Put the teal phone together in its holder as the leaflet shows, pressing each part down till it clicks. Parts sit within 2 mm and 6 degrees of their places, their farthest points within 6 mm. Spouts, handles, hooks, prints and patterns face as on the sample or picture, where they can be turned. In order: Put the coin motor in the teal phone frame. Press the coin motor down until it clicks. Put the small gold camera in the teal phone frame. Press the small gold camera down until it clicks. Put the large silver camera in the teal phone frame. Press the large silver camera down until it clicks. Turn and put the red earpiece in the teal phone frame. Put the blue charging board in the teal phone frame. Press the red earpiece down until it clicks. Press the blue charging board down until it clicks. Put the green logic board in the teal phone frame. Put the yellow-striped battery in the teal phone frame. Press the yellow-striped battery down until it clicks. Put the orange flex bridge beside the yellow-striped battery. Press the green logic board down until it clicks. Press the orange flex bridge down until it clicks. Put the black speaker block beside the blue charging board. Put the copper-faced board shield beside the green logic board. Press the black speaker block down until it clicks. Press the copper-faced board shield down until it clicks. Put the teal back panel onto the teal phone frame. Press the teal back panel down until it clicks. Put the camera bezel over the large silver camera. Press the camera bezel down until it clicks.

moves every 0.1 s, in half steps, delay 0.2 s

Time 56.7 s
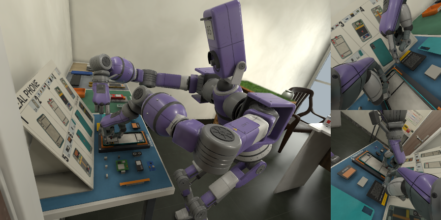C525 R448595414496599513532513406000t533578594i529609622m505540564r490537559e487565480 L464604384497600500599503516000t518463607i519446608m506455564r490458558e541559332

L487500503498484500500
L496500501498494500500
hold
hold
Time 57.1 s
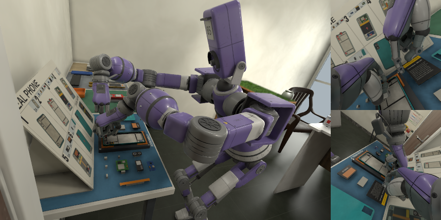C525 R448595414496599513532513406000t533578594i529609622m505540564r490537559e487566480 L459604385497600499594503534000t518463606i519445608m506455564r490458558e535558338

L500506500498504500500
L498512500494506499500
L498514500
L498510500498502500500t500497498
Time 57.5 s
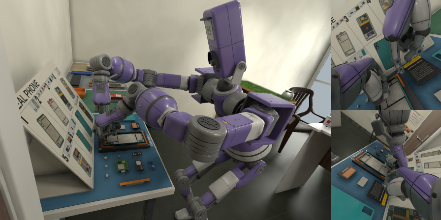C525 R448595414496599512532513406000t533578594i529609622m505540564r490537559e487566480 L459604385497600498594503534000t518463606i519445608m506455564r490458558e535558339

Lt500499499i500501499
Lt500501500i500499500
Lt500501500i500498500
Lt500502500i500497500
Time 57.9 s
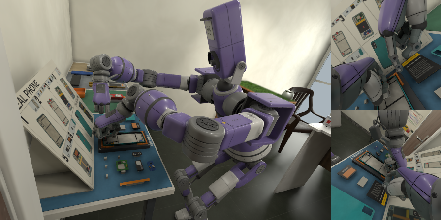C525 R448595414496599512532513406000t533578594i529609622m505540564r490537559e487566480 L459606385498600496595504532000t518463606i519445608m506455564r490458558e535559339

Lt500502500
Lt500501500i499497501
hold
L502500500t500501500i499497501
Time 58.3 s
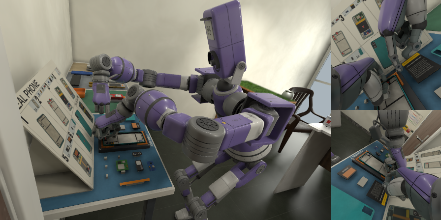C525 R448595414496599512532513406000t533578594i529609622m505540564r490537559e487566480 L459606385498600496595504532001t518465606i519443607m506455564r490458558e535559339

L505490497500504500500i499496501
L512480494500510500500
L523480489502522500500m500501503r500501502
R501500496 L535490483502532500500i500500499m500501506r500501505
R502500482 L542500479500538498500m500500506r500501506e552498444
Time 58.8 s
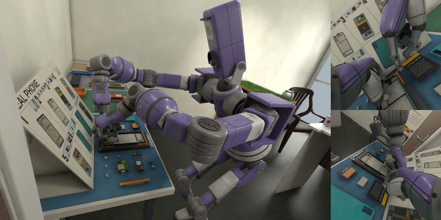C525 R448595414496599512532513406000t533578594i529609622m505540564r490537559e487566480 L460604384498600496596504529003t518466606i518439609m506455564r490458558e536558337

R506502466 L544502478500542498500m500500506r500501505e556498445
R508502448502500500500 L544500478500542498500i500501500m500500502r500501504
R510504439 L544502478502540499500m500500502
R508502448 L544502478502540500500m500500502
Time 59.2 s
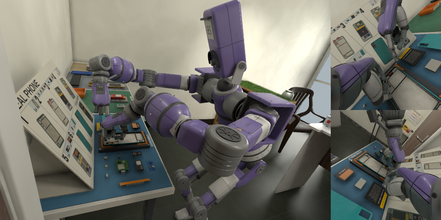C525 R449595410496599512532513406000t533578594i529609622m505540564r490537559e487565477 L468603381497600497600503504004t518466606i518439608m506456570r490459564e545558327

R505502468 L544502479502540500500
R503500486 L543500481500540500500m500500502
L544502479500540498500
L544504478500540498500
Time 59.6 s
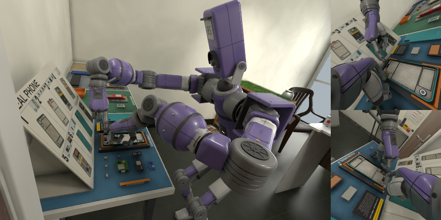C525 R450595400496599513532514406000t533578594i529609622m505540564r490537559e487564469 L477603376496600499597504475003t518466606i518440608m506456573r490460566e557559318

L544504478500540498500
L544502479500540498500e543500481
L544502478500542498500e539500484
L542502479502540500500e538504486
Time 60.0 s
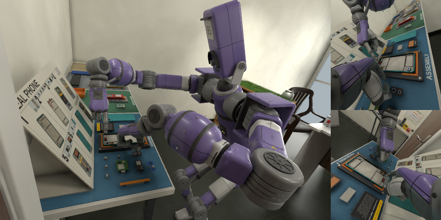C525 R450595400495599513532514406000t533578594i529609622m505540564r490537559e487564468 L486604372496600500586503449003t518466606i518440608m506456574r490460566e567561313

L544506478502540500500
L544504478500540498500
L544504478500542498500
L542502479500540500500
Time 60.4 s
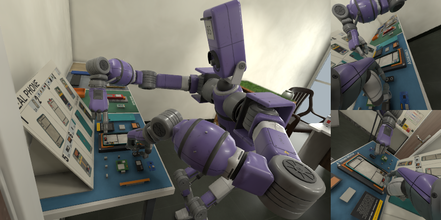C525 R450595400495599513532514406000t533578594i529609622m505540564r490537559e487564469 L495604368496600502568504427003t518466606i518440608m506456574r490460566e575561310

L542502479500540500500
R500500500 L535504483500534498500
L526502488500526498500
L514502493
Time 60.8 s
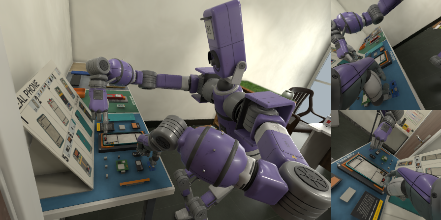C525 R450596400496599513532514406000t533578594i529609622m505540564r490537559e487564469 L504605363497600503544504410003t518466606i518440608m506456574r490460566e580563309

L505500497500504500500
hold
hold
R500512500 L500516500498498500500
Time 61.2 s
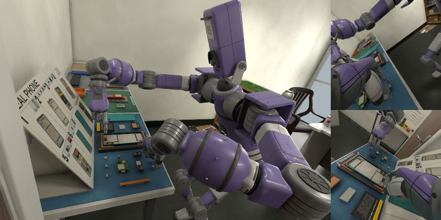C525 R450596400495599513532514406000t533578594i529609622m505540564r490537559e487564469 L508605361498600504533504406003t518466606i518440608m506456574r490460566e581564309

R500522500 L500530500
R500524502 L500534502
R500518502 L498526500t500498500i501503500
R500516502 L500516500t500496500i501505500
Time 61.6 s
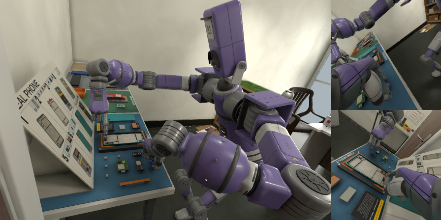C525 R450598400496599513532514406000t533578594i529609622m505540564r490537559e487566469 L508608361498600503534503406003t518466606i518440608m506456574r490460566e581565309

R500516500
R500520500 Li500505500
R500528502 Lt500502500i500501500
R500536502 Lt500499498i500503498m500500499r500499499
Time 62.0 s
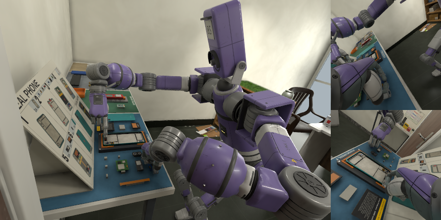C525 R450601400496599513532514406000t533578594i529610622m505540564r490537559e487567469 L508611362498600503534503406000t518464606i519443608m506456574r490460566e581566309

R500542502 Lt500498498m500500497r500500497
R500544500 Lt500496498i500504498
R500546500 Lm500500497r500500497
Lm500500497r500500497
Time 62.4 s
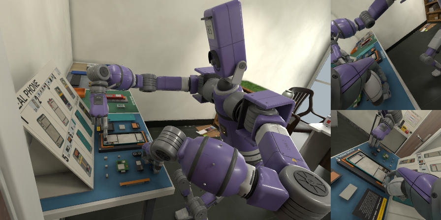C525 R450602401497600508532509406000t533578594i529611621m505540564r490537559e487569471 L508611362498600503534503406000t518465606i519445608m507456573r490460565e581566309

R503540497i499497501 L497500497m500500497r500500497
R503526495 L497488497m500500497r500500497
R503510495i499496502 L496474499e496484499
R501492494e497476487 L491458514m500500497r500499498e485478503
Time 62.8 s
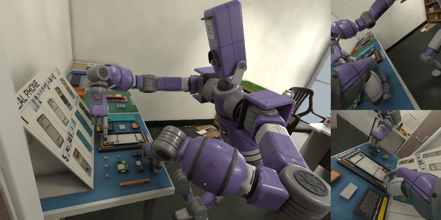C525 R450603401498600506532506405000t533578594i529612620m505540564r490537559e487571472 L508611362498600503534503406000t517465606i519445608m507456569r490460561e581566309

R503476495 L482450535
R508466502509502506500i500498501 L468466564
R517462514505506503500i500501500 L458486591500498498500m500499499r500499499
R537476542501516502500i501502499 L453500602e414496533
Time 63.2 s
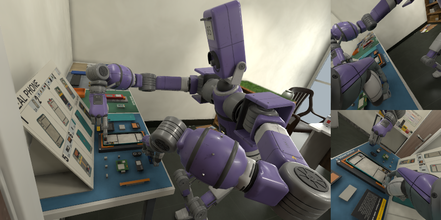C525 R450601400497599511532512406000t533578594i528608622m505540564r490537559e487568470 L506604365498600503534503406000t517465606i519445608m507456566r490459558e578563309

R561490564500526500500 L451502602e417492538
R578500580500532500500 L455504594e422494541
R581500583500532498500 L462504584e436498538
R582502581500532498500 L475510554
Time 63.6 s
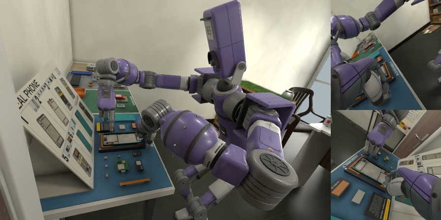C525 R458595407496599513522514403000t533578594i529609622m505540564r490537559e487568483 L497602384500600503535503406000t517465606i519445608m507455565r490458557e562562316

R580500580500532498500 L487512528
R577502576500532498500 L496510509
R567500565499526498500 L499504504
R548500548499518498500 L500502500
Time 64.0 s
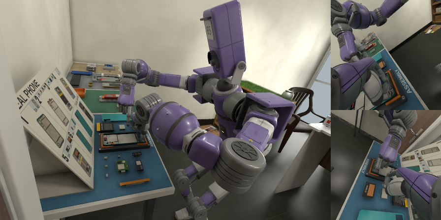C525 R474596424498599514499514401000t533578594i529610621m505540564r490537559e494571506 L491604397500600503535503406000t517465606i519445608m507455565r490458557e552562322

R528500529500512498500 L500502500500500502500
R511500513
R503500503
R500500500500500498500
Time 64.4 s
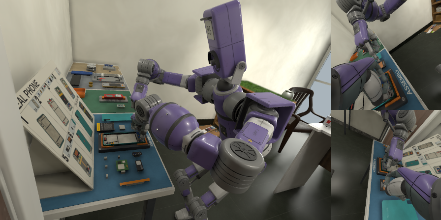C525 R485596434501599513485513402000t533578594i529610621m505540564r490537559e501570519 L491605397499600503535503406000t517465606i519445608m507455565r490458557e552562322

hold
hold
L500504500502494500500
L500510502502490499500
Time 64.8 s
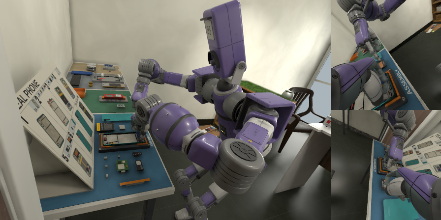C525 R485596435502599514484514402000t533578594i529610621m505540564r490537559e501570520 L491605397498600503535503406000t517465606i519445608m507455565r490458557e552562322

L500512502500490498500
L498510501t501497499i501503499
L500506500t500499500i500501500
Lt500501500i500499500
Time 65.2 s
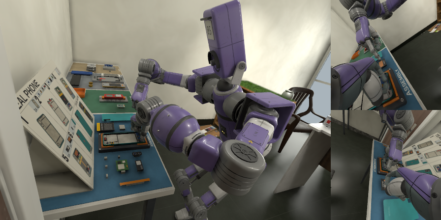C525 R485596435502599514484514402000t533578594i529610621m505540564r490537559e501570520 L491606397499600503540504408000t517465606i519445608m507455565r490458557e552563322

Lt500502500i500498500
Lt500503500i500497500
Lt500502500i499496500m500501504r500501503
Lt500501500m500500506r500501505
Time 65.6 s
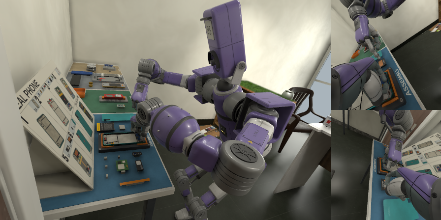C525 R485596435502599514484514402000t533578594i529610621m505540564r490537559e501570520 L491607397499600503540503409001t517465606i519444608m507455565r490458557e552563322

Lt500499500m500500506r500501505
L500498500i500499500m500500502r500501504
L500484500m500501501
R500502498 L499466496m500501501r500500501
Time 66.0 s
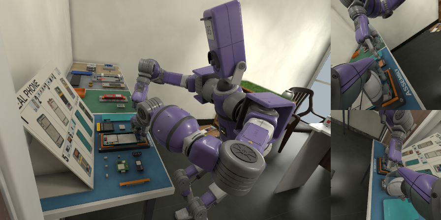C525 R485596435502599514484514402000t533578594i529610621m505540564r490537559e501570520 L491607397499600503540503409004t517467606i518440608m507456570r490459562e552563322

R501502486e492496490 L501458471m499500502r500500501
R505502468e483496476 L501460443500502500500m499500502r500500502
R508500447 L501476416m500500502
R510502430 L501488402500502500500m500500502e548498472
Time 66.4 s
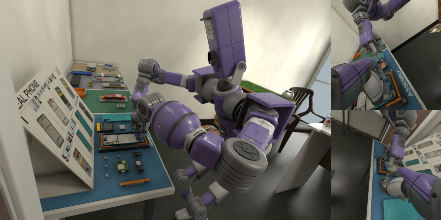C525 R485596434502599514484514402000t533578594i529610621m505540564r490537559e500570519 L491601395499600503540503408003t517466606i518440608m507457571r490460564e553561321

R511502429 L502498394500502500500e547502474
R511502437500500498500 L503498392500502500500e547502476
R509502455 L503498392500502500500e537504482
R504500472 L502496394500502500500e530502486
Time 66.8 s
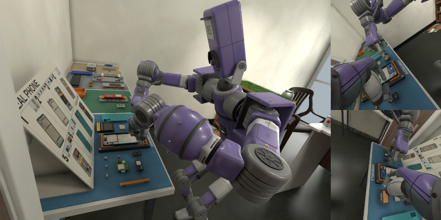C525 R487596421502599514484514402000t533578594i529610621m505540564r490537559e494570508 L491598376499600503539504408003t517466606i518440608m506457574r490460566e562560316

L502496396e521498490
L502496396498502500500
L500496393498504500500
L502498394
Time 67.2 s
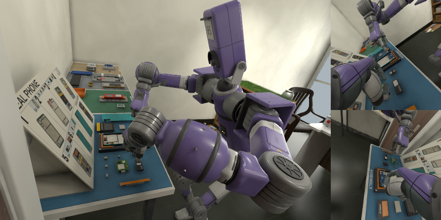C525 R488596414503599514484515402000t533578594i529610621m505540564r490537559e491570501 L492597354499600504538504407003t517466606i518440608m506457574r490460566e569561312

L501498408
L502498422
L500500447498502500500
L500500467
